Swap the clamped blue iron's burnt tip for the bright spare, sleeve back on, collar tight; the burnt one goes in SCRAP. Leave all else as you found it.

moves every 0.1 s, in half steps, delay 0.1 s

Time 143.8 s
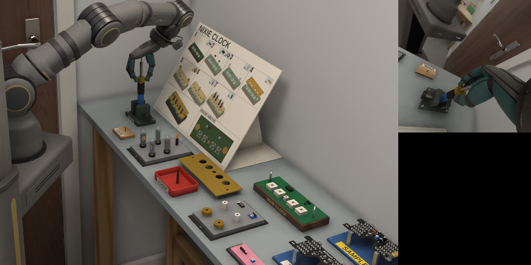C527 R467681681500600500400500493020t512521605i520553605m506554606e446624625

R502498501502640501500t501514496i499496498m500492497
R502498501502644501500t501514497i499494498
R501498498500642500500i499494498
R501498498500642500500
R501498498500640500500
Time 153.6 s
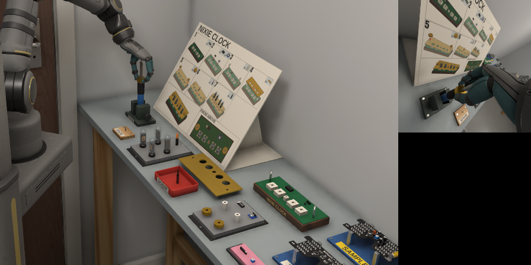C527 R468681681501600500584499446016t513525605i520553605m505553605e403604633

hold
hold
R501500498502492501500t501510497i499496499m501496499
R501500498502480501500t500503500i500499500m500499500
R501500498502460501500t500499500i500501500m500501500
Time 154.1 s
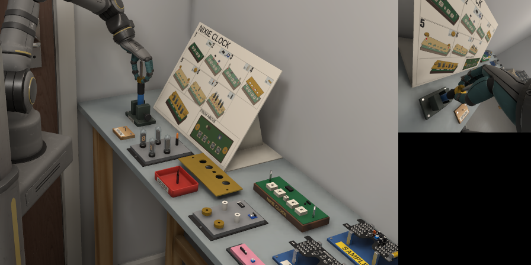C527 R468681681501600500582499443016t513525605i520553605m505553605e403605634

R501500498500438500500t500499500i500501500m499501500
R502500501500410500500t499499500i500502500m500502500
R500500500500386500500t499498500i500503500m500503500
R500500500499372502500t499495499i500505500m500505500
R498500499499368502500m500504500
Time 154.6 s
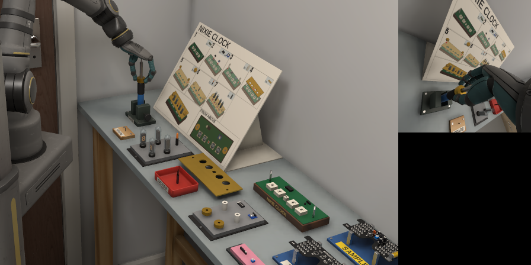C527 R468682681500600500599500488022t513521605i521555605m505556605e402598624

R500500500500384500500m501503500
R500498500503404500500t500499500
R503498500503418500500
R503498500501424498500t500501500e538498466
R503498500501426498500
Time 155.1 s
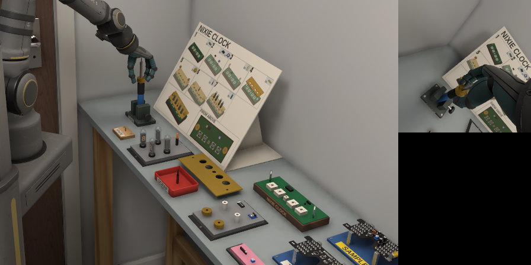C527 R467682681499600500578501563030t512518604i520559605m505560605e406594611

R503498500500424500500
R502496501500422500500
R502498504500408500500
R502498504502390501500
R502498504502374501500
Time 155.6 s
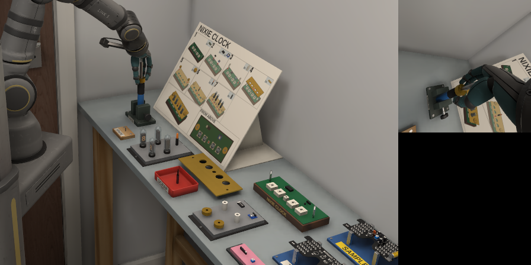C527 R467682680500600499533501594029t512518604i520559605m506560605e415595606

R502498501503366502500
R502498501502362501500
R501500498502362501500
R501502498500364500500
R501502498500364500500
